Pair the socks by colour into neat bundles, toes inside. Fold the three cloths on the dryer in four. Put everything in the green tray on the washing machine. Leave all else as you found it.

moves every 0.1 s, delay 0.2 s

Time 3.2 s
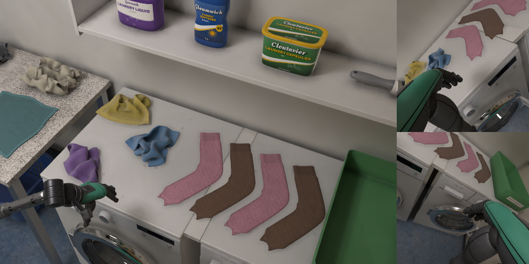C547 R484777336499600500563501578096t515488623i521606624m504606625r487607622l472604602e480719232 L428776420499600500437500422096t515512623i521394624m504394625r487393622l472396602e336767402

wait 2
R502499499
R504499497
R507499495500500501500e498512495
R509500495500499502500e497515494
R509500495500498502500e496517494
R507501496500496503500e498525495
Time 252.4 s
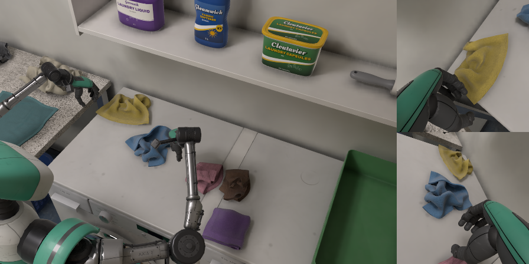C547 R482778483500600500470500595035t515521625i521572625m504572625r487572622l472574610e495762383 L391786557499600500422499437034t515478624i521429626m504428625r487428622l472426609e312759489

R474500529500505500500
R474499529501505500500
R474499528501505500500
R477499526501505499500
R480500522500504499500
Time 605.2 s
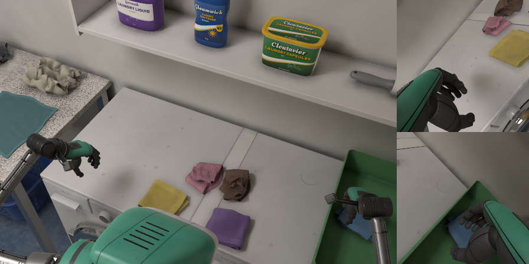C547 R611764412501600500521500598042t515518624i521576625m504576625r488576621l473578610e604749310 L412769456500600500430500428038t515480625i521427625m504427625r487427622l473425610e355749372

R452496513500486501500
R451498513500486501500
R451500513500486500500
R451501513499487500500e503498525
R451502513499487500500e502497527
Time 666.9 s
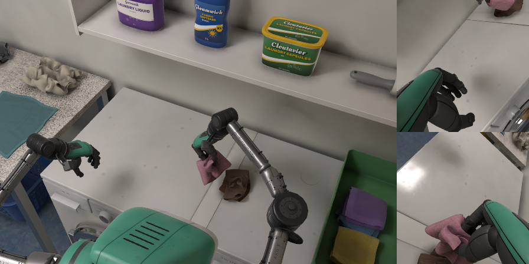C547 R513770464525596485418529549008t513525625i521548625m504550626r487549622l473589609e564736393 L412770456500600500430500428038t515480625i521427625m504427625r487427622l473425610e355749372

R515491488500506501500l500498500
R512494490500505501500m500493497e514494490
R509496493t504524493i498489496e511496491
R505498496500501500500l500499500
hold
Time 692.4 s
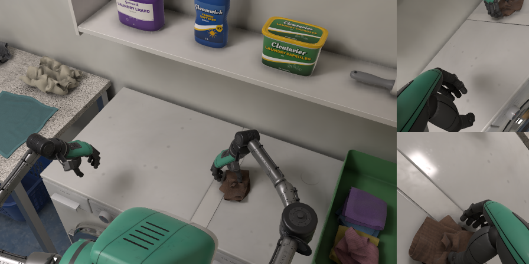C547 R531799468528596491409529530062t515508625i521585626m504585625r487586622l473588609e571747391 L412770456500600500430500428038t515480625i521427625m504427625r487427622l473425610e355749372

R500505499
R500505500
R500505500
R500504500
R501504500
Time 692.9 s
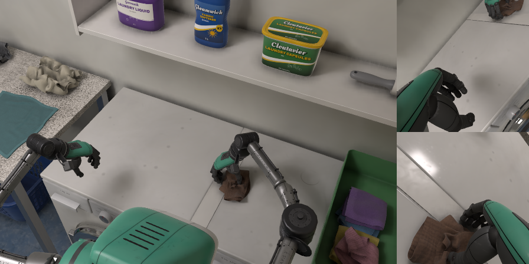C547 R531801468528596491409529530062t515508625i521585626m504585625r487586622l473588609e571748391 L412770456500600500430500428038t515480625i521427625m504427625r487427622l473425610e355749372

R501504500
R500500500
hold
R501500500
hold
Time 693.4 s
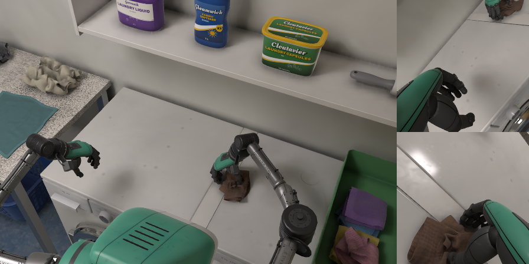C547 R530802468528596491409529530062t515508625i521585625m504585625r487586622l473588609e571749391 L412770456500600500430500428038t515480625i521427625m504427625r487427622l473425610e355749372

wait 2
Rt500502500i500499500m500498500r500498500
R501500500t500505500i500495500m500495500r500495500l500496500
R503500499m500495500
R504500499t500505500i500495500m500495500r500495500l500497500
R503500499t500504500i500495500m500495500r500495500l500497500
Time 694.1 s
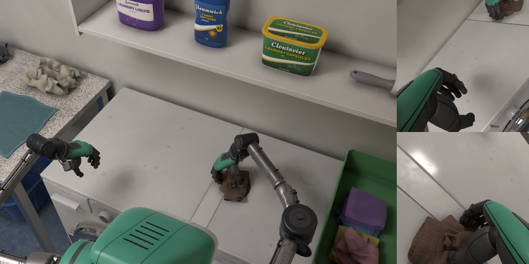C547 R531802468528596491409529530055t515511625i521582626m504581625r487582622l473584610e572748391 L412770456500600500430500428038t515480625i521427625m504427625r487427622l473425610e355749372

R502500499t500504500i500495500m500495500r500495500l500497500
R503500499t500504500i500495500m500495500r500495500l500497500
R503500499t500504500i500495500m500495500r500495500l500497500
R503500498t500504500i500494500m500495500r500495500l500497500
R503500498t499504500i500494500m500495500r500495500l500497500
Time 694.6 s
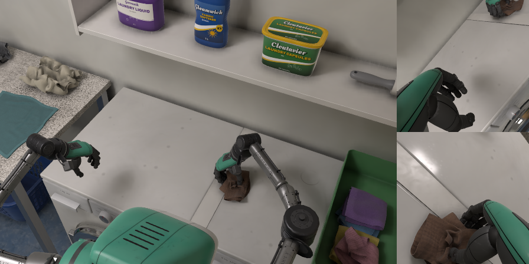C547 R533802468528596491409529530044t516516625i521575626m504574625r487575622l473580610e572749390 L412770456500600500430500428038t515480625i521427625m504427625r487427622l473425610e355749372

R504501499t499505500i500494500m500495500r500495500l500497500
R504501499t500505500i500494500m500494500r500495500l500497500
R503501499t500505500i500494500m500494500r500495500l500497500
R503500499t500505500i500494500m500494500r500495500l500497500
R504501499t500506500i500493500m500494500r500495500l500496500
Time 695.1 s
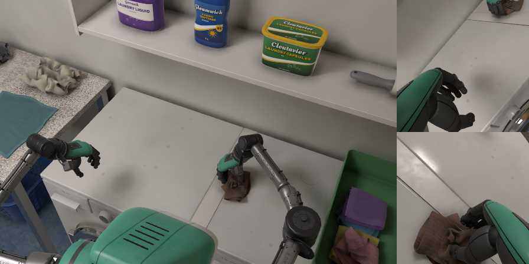C547 R534802467528596491409529530029t515521625i521566626m504566626r487566622l472575610e574749390 L412770456500600500430500428038t515480625i521427625m504427625r487427622l473425610e355749372

R504501499t500507499i500493499m500494499r500495500l500496500
R503501499t500507499i500492499m500494499r500494500l500496500
R502500499t501507499i500493499m500494499r500494500l500495500
Rt501501500i500494500m500495500r500494500l500495500
R501501500i500493500m500495500r500494500l500494500
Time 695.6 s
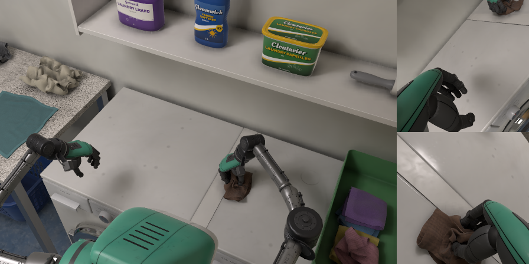C547 R535802467528596492409529530018t514525625i521558626m504559625r487559622l472570610e574749389 L412770456500600500430500428038t515480625i521427625m504427625r487427622l473425610e355749372

R501502500i500493499m500494500r500494500l500494500
Ri499492498m500493499r500494499l500494500
Rm500493499r500494499l500494500
Rt500509499i499496499m500498499l501492499
Rt501517497i499494498m501497498l501489499
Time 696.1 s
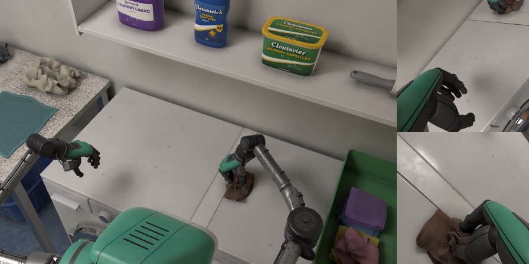C547 R536802467528596492409529530015t515521625i521551626m504551626r487551622l472560610e575749389 L412770456500600500430500428038t515480625i521427625m504427625r487427622l473425610e355749372

Rt502524494i499490496m501495497
Rt502525493i499489495
Ri499489496l500499500
hold
Rm500494497
Rt501523494
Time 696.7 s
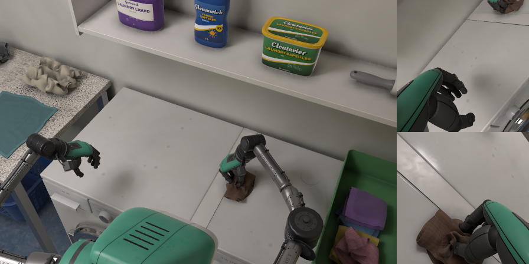C547 R536802467528596491409529530009t515526625i520550625m504550626r487548622l472549609e575749389 L412769456500600500430500428038t515480625i521427625m504427625r487427622l473425610e355749372

Ri500488495
Rm501493497
hold
Rt501524493m501492497
hold
hold
Rt501525493
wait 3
R499499500
R499495500499500500500
R500490499499500499500
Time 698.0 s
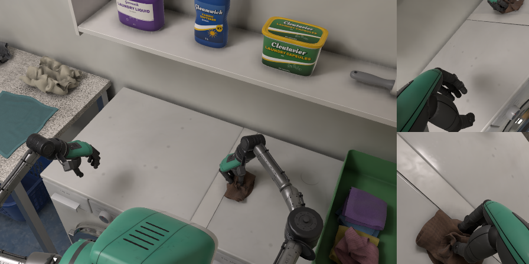C547 R536802467528596492409529530008t516525625i524548625m504550626r487548622l472549609e575749389 L412769456500600500430500428038t515480625i521427625m504427625r487427622l473425610e355749372

R500486499
R501482498
R502480497500501500500
R503478495500502500500
R504479493499503500500
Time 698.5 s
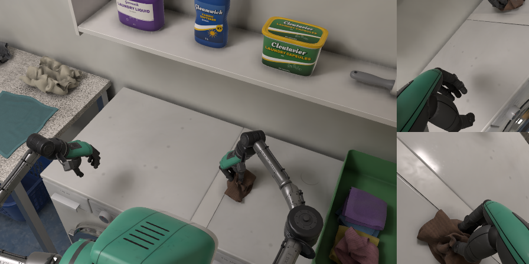C547 R536797466529595491410531530007t516526625i524548625m504550626r487548622l472549609e574747389 L412770456500600500430500428038t515480625i521427625m504427625r487427622l473425610e355749372

R505479491499503500500
R505480490500503500500
R506481490500503500500e509488490
R507482490500504500500
R507483489500504500500
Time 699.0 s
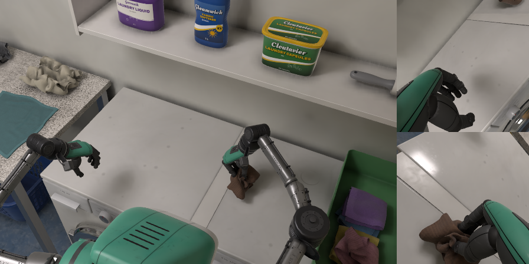C547 R538786462529595489411531534007t516526625i524548625m504550626r487548622l472549609e578741385 L412770456500600500430500428038t515480625i521427625m504427625r487427622l473425610e355749372

R508485488500504500500
R510486488499504499500
R511486487499504499500
R510487487500505500500
R508490488500504500500
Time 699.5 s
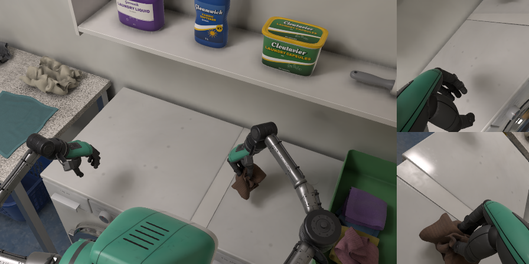C547 R543778457528595487414531540007t515526625i524548625m504550626r487548622l472549609e583738380 L412770456500600500430500428038t515480625i521427625m504427625r487427622l473425610e355749372

R507493491500503500500
R505495493499502500500
R503497496
hold
hold
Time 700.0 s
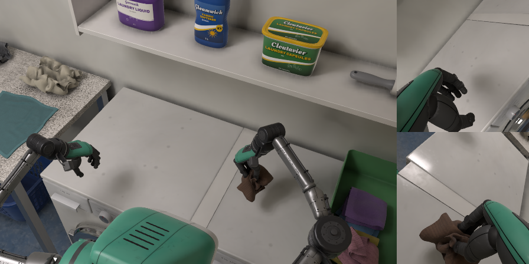C547 R546774452527595485416531545007t515526625i524548625m504550626r487548622l472549609e587737376 L412769456500600500430500428038t515480625i521427625m504427625r487427622l473425610e355749372

hold
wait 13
R502497498501502500500
R504494495501504501500
R508489491501506501500
R510486488501508501500
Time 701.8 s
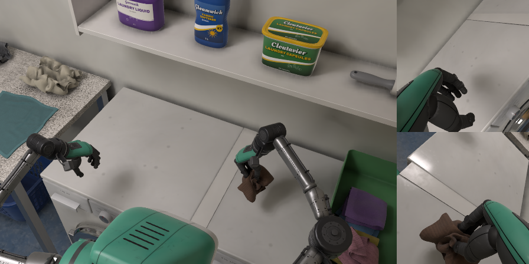C547 R547773451527595485417531546007t515527625i524548625m504550626r487548622l472549609e588737375 L412770456500600500430500428038t515480625i521427625m504427625r487427622l473425610e355749372

R513484485501510501500
R515482484501512502500
R516482484501512502500
R517483484501512501500e511495478
R518484484501512501500m501492496e510494478
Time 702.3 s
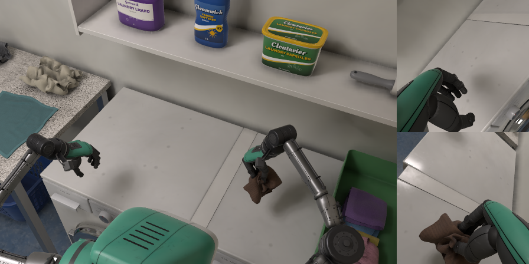C547 R552767445523596483424528558007t514527625i524548625m504550626r487548622l472549609e593736368 L412770456500600500430500428038t515480625i521427625m504427625r487427622l473425610e355749372

R519485484501512501500
R520488485500512501500
R520488486501512501500
R521491487501513501500
R522492487501512501500
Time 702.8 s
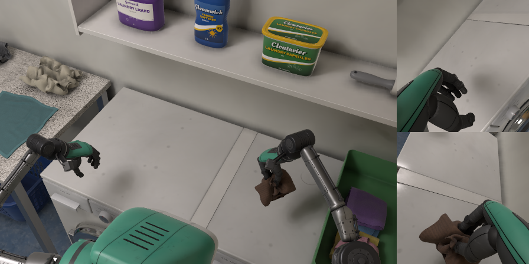C547 R562759437516597481439525575007t514527625i524548625m504550627r487548622l472549609e599734355 L412770456500600500430500428038t515480625i521427625m504427625r487427622l473425610e355749372

R524492488501512500500
R524494488501512500500
R525495488501512500500
R526495488501512501500
R526494487501513501500
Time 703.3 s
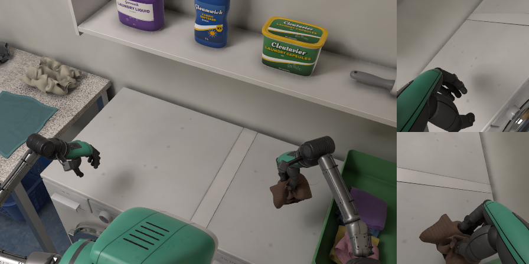C547 R572755431511597480454523586007t513527625i524548625m504550627r487548622l472549609e602736348 L412770456500600500430500428038t515480625i521427625m504427625r487427622l473425610e355749372

R526495487501513500500
R526495487500512500500
R527496487500512500500e503503483
R528496487501512500500e502501483
R527497487501512500500
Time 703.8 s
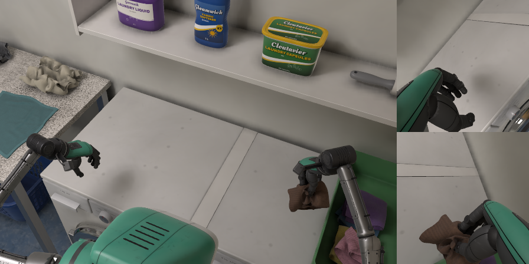C547 R585753425506598480473521594007t512527625i524548625m504550627r487548622l472549609e604739339 L412770456500600500430500428038t515480625i521427625m504427625r487427622l473425610e355749372

R527498487501512500500i496490496
R527498488501512500500
R528499487500513500500
R529500487500513499500
R531501488500513499500
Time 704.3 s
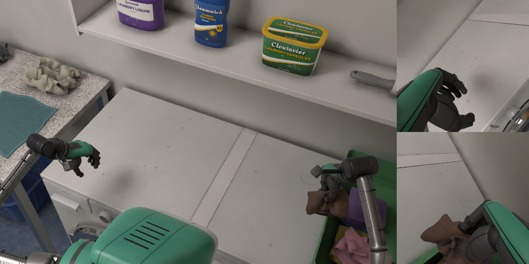C547 R600752418501598481496519598007t511527625i522548625m504550627r487548622l472549609e606741330 L412770456500600500430500428038t515480625i521427625m504427625r487427622l473425610e355750372

R533502490501513500500
R535504492501514500500
R536505493501514499500
R535506496500513499500
R533507498500512500500
